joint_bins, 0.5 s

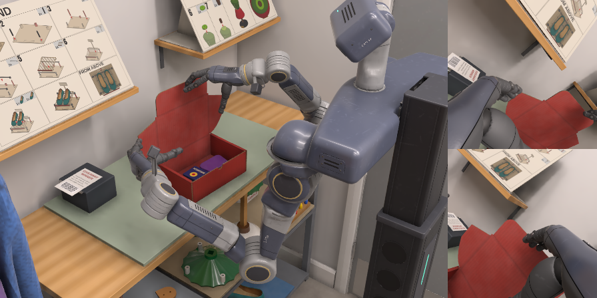R joints 22 58 -48 116 25 -80 26, 530 -26 287, 50 19 -84, 74 40 54, 96, tips 15 -12 123, 21 106 124, 4 106 125, -13 107 122, -28 104 102. L joints 13 19 23 109 70 -83 38, 501 201 246, 26 -96 -7, -96 -27 5, 96, tips 15 12 123, 21 -106 124, 4 -107 125, -13 -107 121, -28 -104 102. Torso joints 545. Base. Camera -407 1090 1033, 52 -67 -53, -79 -61 0

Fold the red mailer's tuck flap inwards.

129 132 131 121 137 140 117 255 128 128 128 128 128 128 128 128 128 128 128 128 128 128 128 126 124 129 142 114 132 171 254 128 128 128 128 128 128 128 128 128 128 128 128 128 128 128 128 128 128 128
